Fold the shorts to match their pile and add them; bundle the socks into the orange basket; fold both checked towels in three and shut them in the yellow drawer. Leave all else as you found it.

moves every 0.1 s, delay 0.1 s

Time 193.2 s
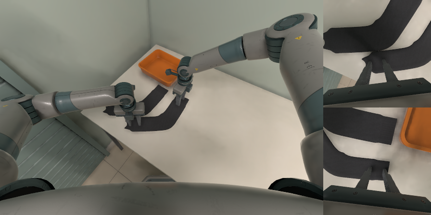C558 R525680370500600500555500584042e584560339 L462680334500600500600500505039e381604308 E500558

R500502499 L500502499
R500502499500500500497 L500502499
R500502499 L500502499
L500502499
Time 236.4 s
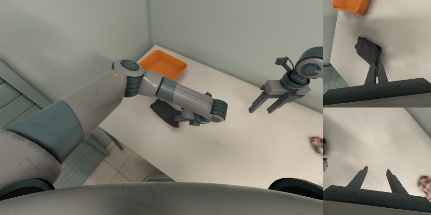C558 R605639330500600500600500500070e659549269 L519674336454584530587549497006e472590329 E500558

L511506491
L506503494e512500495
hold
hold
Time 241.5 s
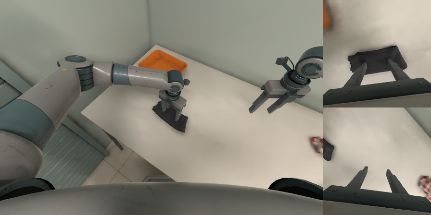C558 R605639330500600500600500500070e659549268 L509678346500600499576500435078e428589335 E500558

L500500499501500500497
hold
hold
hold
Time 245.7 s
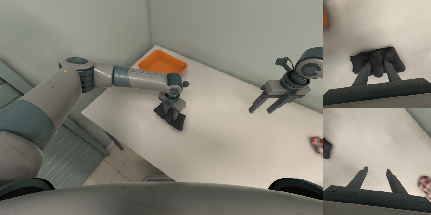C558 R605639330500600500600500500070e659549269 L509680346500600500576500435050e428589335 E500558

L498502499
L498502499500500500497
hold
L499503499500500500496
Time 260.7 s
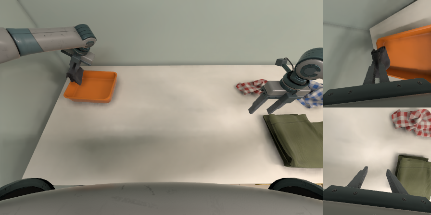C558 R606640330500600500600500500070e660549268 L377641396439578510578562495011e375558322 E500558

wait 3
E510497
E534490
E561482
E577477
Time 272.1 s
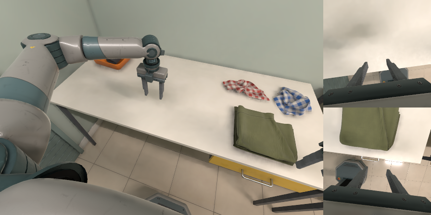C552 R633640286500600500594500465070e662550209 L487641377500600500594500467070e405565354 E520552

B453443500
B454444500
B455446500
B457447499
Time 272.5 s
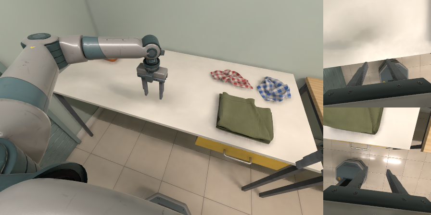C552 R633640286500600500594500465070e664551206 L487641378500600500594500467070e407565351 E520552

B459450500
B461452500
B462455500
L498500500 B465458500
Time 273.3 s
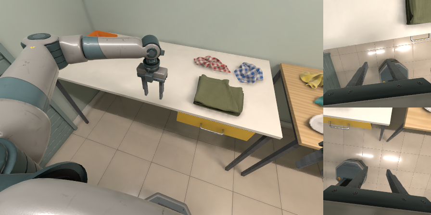C552 R633640286500600500594500465070e663551208 L487641378500600500594500467070e406565353 E520552

B480476499
B484480500
B487484500
B490488500
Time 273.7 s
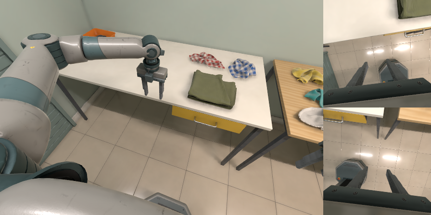C552 R632640287500600500594500465070e662551210 L487641378500600500594500467070e405565355 E520552

B494493500
hold
hold
hold
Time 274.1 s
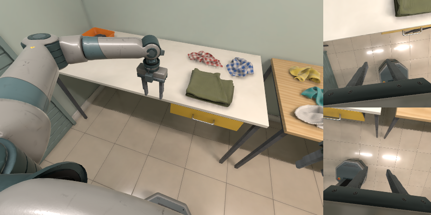C552 R632640287500600500594500465070e662551210 L487641378500600500594500467070e405565355 E520552

E492500
E469500
E442500
E424500
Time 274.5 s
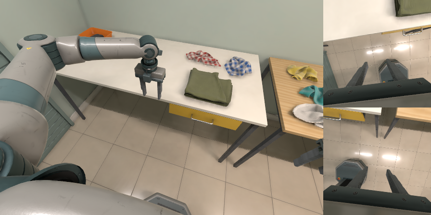C552 R631640291500600500595500469070e663550215 L482642377500600500595500470070e401565351 E518552

E429500
hold
hold
hold
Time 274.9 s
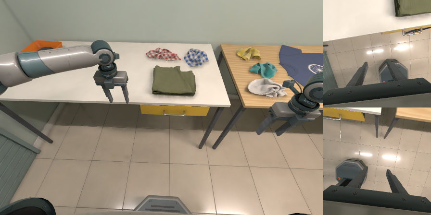C552 R608640326500600500600500497070e661550262 L441641367500600500600500498070e371565319 E502552

hold
hold
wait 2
L503500498501502501500
L508501497503505502497
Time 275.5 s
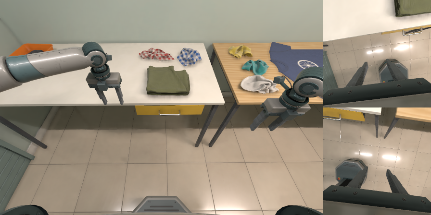C552 R606640329500600500600500499070e660550266 L438641365500600500600500501070e369565315 E500552

L514502496505509503500
L519504495507513504497
L523506494508515504500
L526508494509517505500
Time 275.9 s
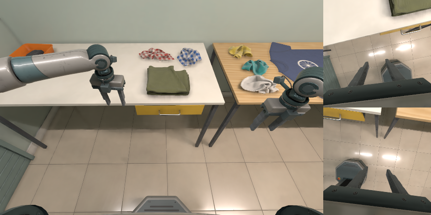C552 R606640329500600500600500499070e660551266 L442642364497600505600503492064e371566317 E500552

L527510494510518505500
L528512495510519506495
L527513495510518506500
L527515496510518506497
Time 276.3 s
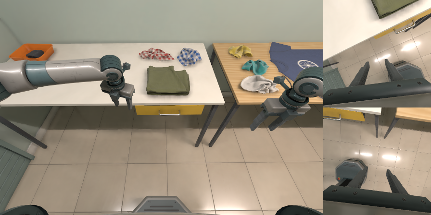C552 R606640329500600500600500499070e660551266 L452646363493598519594513469059e379569322 E500552

L528516496510518505500e522509512
L528517497510518505497
L528517497510518505500
L528518498510518506500
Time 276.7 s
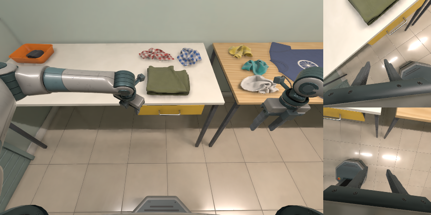C552 R606640329500600500600500499070e660551266 L461652362491595531586523454053e384572325 E500552

L528519498510519506500
L528520498510519506495
L528521499510518505500
L529521499510518505497e526515507
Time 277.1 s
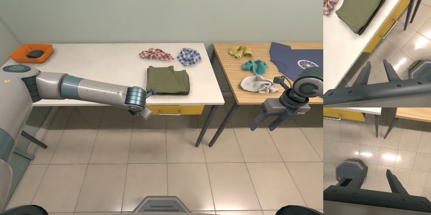C552 R606640329500600500600500499070e660551267 L472659361493589545570536438048e395578329 E500552

L528522500510518505500e526515506
L529522501510518506500e528515506
L529523503509517508500e533514507
L530525507508517510500
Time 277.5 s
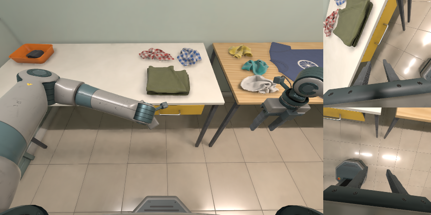C552 R606640329500600500600500499070e660551267 L482667362498583556552548430045e405583332 E500552

L531528513507516512500
L533531519507516513497
L534533525507516513500
L535534528507516513500e552513502
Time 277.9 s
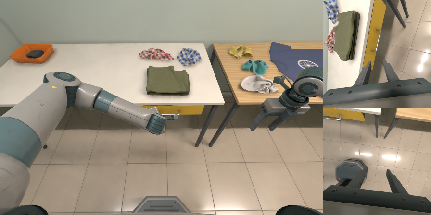C552 R606640329500600500600500499070e659550267 L494678367498577563530561427042e421588334 E500552

L534534530506515512500e551513500
L532531529506513511500e547513497
L525526524504511508500e539513496
L518519517503508506500e528511495
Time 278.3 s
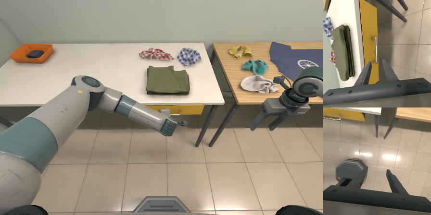C552 R605640329500600500600500499070e659550267 L504688377498573568510568428042e434592334 E500552

L510510510502505503500
hold
hold
L499499499500500500500
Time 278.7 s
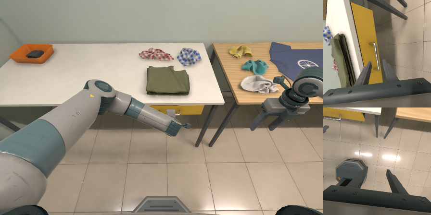C552 R605640329500600500600500499070e659550267 L509694381499571571501571429042e441595333 E500552

hold
L499500500500500500496
L499503503
L499508507500500500490
L499514512
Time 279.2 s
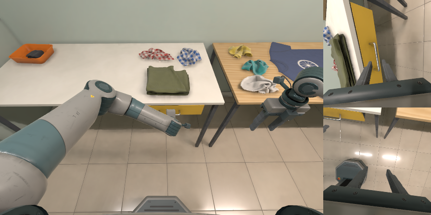C552 R605640329500600500600500499070e659550267 L509695383499571571500571429032e442595332 E500552

L499518517500500500497
L499520520
L499520520
L499517517
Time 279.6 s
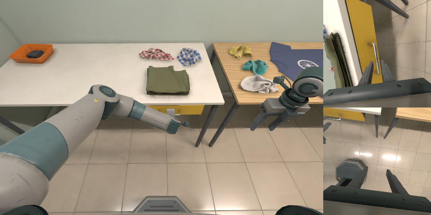C552 R605640329500600500600500499070e659550267 L509702389499571570500570429029e445600330 E500552

L499513513
L499507507
hold
hold
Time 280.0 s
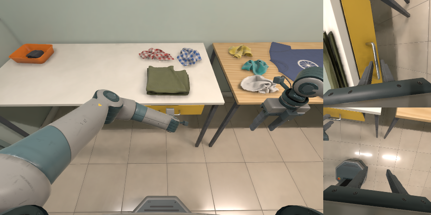C552 R605640329500600500600500499070e659550267 L509706393499571570500570429029e446602328 E500552

hold
L499499499500500500471
hold
hold
L499500498500500500500
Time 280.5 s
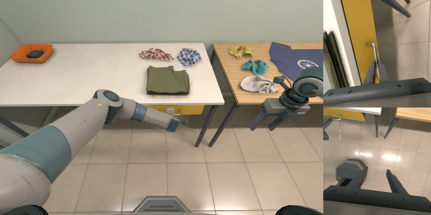C552 R605640329500600500600500499070e659550267 L509705393499571571501571429011e446602328 E500552

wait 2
L499500496
L499500492
L499500485
L500500477
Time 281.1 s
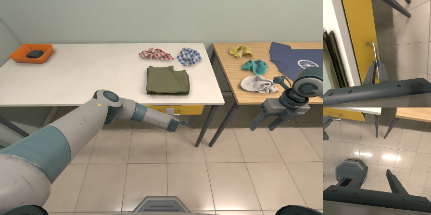C552 R605641328500600500600500499070e659550266 L509705392499571571501571429011e446603328 E500552

L500501471
L500501467
L499501465
L499501464
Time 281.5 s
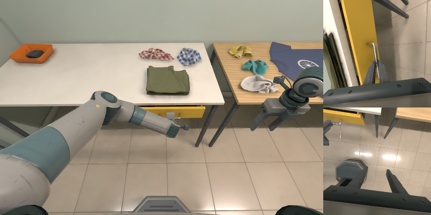C552 R605640328500600500600500499070e659550266 L509705384499570571501571430011e444604328 E500552

L499501464
L499501464
L500501464
L499501464
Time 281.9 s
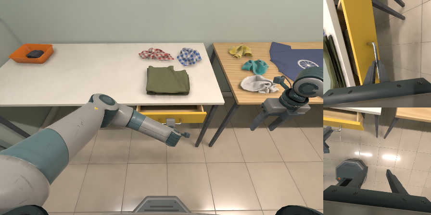C552 R605640328500600500600500499070e659550266 L509705372499570571501571430011e442607326 E500552

L499501464
L499501463
L499501464
L499501464
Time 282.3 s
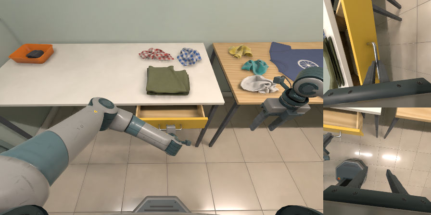C552 R605640328500600500600500499070e659550266 L509705362499570571501571430011e440610324 E500552

L499501465
L499501466
L499501471
L499501476
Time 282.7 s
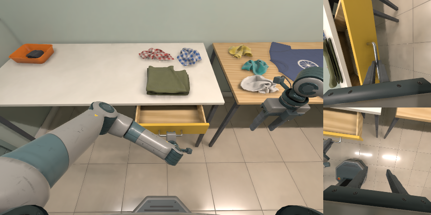C552 R605640328500600500600500499070e659550266 L509705352499570572501572430011e440613322 E500552

L499501482
hold
hold
hold
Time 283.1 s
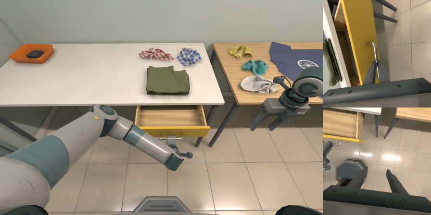C552 R605640329500600500600500499070e659550267 L509705349499570572501572430011e440614322 E500552

L499501494
L499501492
L499501490
L499501488
L499501488
L499501487
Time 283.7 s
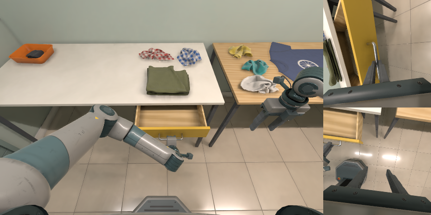C552 R605641329500600500600500499070e659550267 L509705347499570572501572430011e440615321 E500552

L499501487
L499501487
L499501487
L499501487
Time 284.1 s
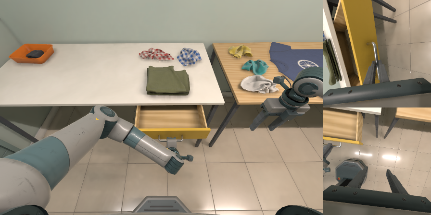C552 R605640329500600500600500499070e659550267 L509705345499570572501572430011e440615320 E500552

L499502487
L499502487e505501499
L499502487
L499502487
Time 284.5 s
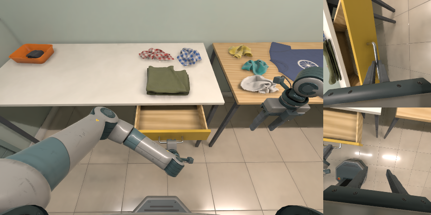C552 R605640329500600500600500499070e659550267 L510705342499570572501572430011e441616320 E500552

L499502488
L499502487
L499502487
L499502487
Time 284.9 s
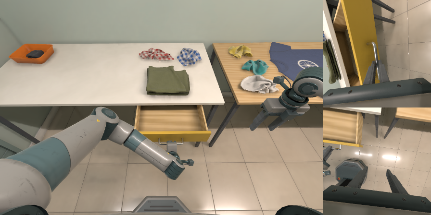C552 R605641329500600500600500499070e659550267 L510705340499570572501572430011e441617319 E500552

L499502487
L499502488
L499502487
L499502487
